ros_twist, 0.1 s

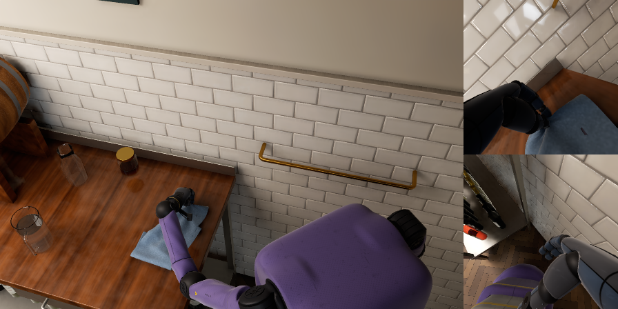R 290 -107 818, -41 52 -75, 77 -25 -59, 83, tips 17 -11 104, 26 92 107, 7 92 107. L 664 227 986, 22 -22 -95, -67 67 -31, 0, tips 16 -34 106, 26 -43 107, 7 -43 107. Camera -414 519 2465, 61 -28 -74, -47 -88 -5

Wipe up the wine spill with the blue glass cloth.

right_twist: {linear: {x: 0.000, y: 0.000, z: 0.000}, angular: {x: 0.00, y: 0.00, z: 0.00}}
right_gripper: {position: 0.083}
right_thumb: {thumb_x: 0.000, thumb_y: 0.000, thumb_z: 0.000}
right_index: {index_x: 0.000, index_y: 0.000, index_z: 0.000}
right_middle: {middle_x: 0.000, middle_y: 0.000, middle_z: 0.000}
left_twist: {linear: {x: 0.055, y: -0.077, z: -0.045}, angular: {x: -0.06, y: -0.16, z: -0.01}}
left_gripper: {position: 0.000}
left_thumb: {thumb_x: 0.000, thumb_y: 0.000, thumb_z: 0.000}
left_index: {index_x: 0.000, index_y: 0.000, index_z: 0.000}
left_middle: {middle_x: 0.000, middle_y: 0.000, middle_z: 0.000}
